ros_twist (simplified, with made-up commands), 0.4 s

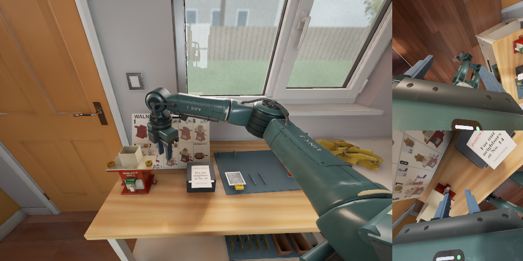R 521 -65 185, 6 2 -100, -88 -48 -6, 35. L 268 469 426, 0 0 -100, 50 -87 0, 110. Base. Head -21 29. Camera 114 -33 498, 82 -32 -48, -36 -93 0

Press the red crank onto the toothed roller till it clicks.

right_twist: {linear: {x: -0.084, y: -0.252, z: -0.004}, angular: {x: 0.16, y: -0.09, z: -0.52}}
right_gripper: {position: 0.039}
left_twist: {linear: {x: 0.000, y: 0.000, z: 0.000}, angular: {x: 0.00, y: 0.00, z: 0.00}}
left_gripper: {position: 0.110}
cmd_vel: {linear: {x: 0.000, y: 0.000}, angular: {z: 0.000}}
head: {pan: 0.00, tilt: 0.00}
